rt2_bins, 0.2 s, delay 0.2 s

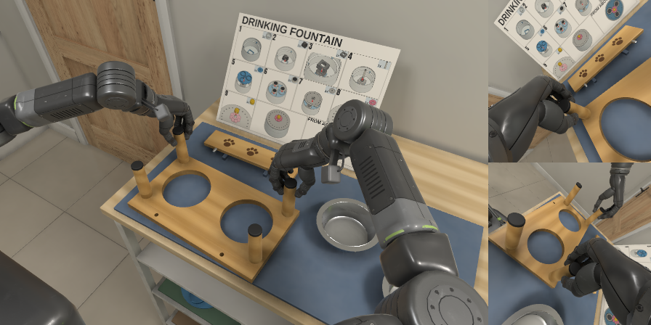R 523 -159 103, 0 -1 -100, -8 100 -1, 18, tips 14 31 123, 21 65 125, 4 64 124, -13 62 121, -28 64 109. L 539 142 103, 0 0 -100, -99 16 0, 18, tips 15 -32 123, 21 -66 125, 3 -64 124, -13 -61 122, -28 -63 109. Base. Camera 64 -334 681, 59 37 -71, 51 -86 -2

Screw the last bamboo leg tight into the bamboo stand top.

0 128 129 128 127 128 61 247 127 124 130 128 132 130 129 129 128 128 128 128 128 128 128 129 129 128 128 129 63 246 128 131 129 129 126 129 128 128 128 128 128 128 128 128 128 128 128 128
